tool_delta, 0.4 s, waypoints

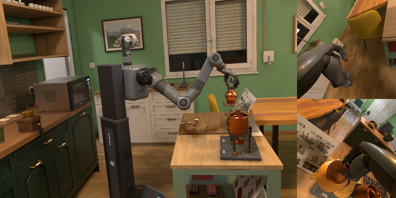R 518 324 1792, -1 100 0, 98 1 -21, 13, tips 17 30 123, 25 59 125, 6 60 124, -13 42 57. L -42 407 2619, 0 100 0, -81 0 -59, 17, tips 17 -23 108, 26 -69 109, 6 -44 75, -13 -40 67. Base. Camera 1464, -2 20 98, 100 8 0

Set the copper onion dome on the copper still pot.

R420526499500499501487t506539480i498477490m500481490r500499501 L500501500500500500499t500501500i500500500m500500499r500500499 B500500501
